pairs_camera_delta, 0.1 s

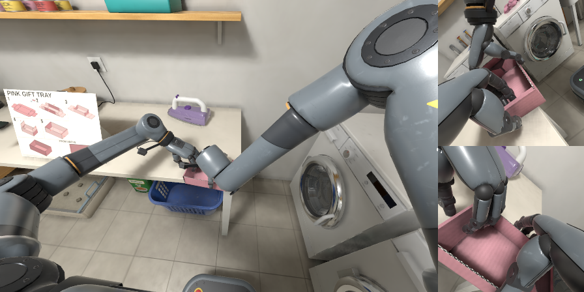R -19 105 613, -1 72 70, 16 -69 71, 96, tips 17 -18 117, 30 113 119, 6 114 120, -18 110 119. L -126 87 629, 11 73 68, -97 -6 22, 24, tips 17 -27 124, 25 -67 125, 6 -68 125, -15 -70 120. Base. Camera 537, 0 -72 -70

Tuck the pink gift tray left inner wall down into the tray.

R: position x=+0 y=+0 z=+0 rotation rx=-0.1 ry=+0.0 rz=+0.0 thumb thumb_x=+0 thumb_y=+0 thumb_z=+0 index index_x=+0 index_y=-1 index_z=+0 middle middle_x=+0 middle_y=+0 middle_z=+0 ring ring_x=+0 ring_y=+0 ring_z=+0 | L: position x=-3 y=+6 z=+6 rotation rx=+1.0 ry=-2.1 rz=+4.0 grip=-6 thumb thumb_x=+0 thumb_y=-5 thumb_z=+0 index index_x=-1 index_y=+2 index_z=-1 middle middle_x=+0 middle_y=-2 middle_z=+0 ring ring_x=+0 ring_y=-2 ring_z=+0 | base forward=+0 left=+0 turn_left=+0.0
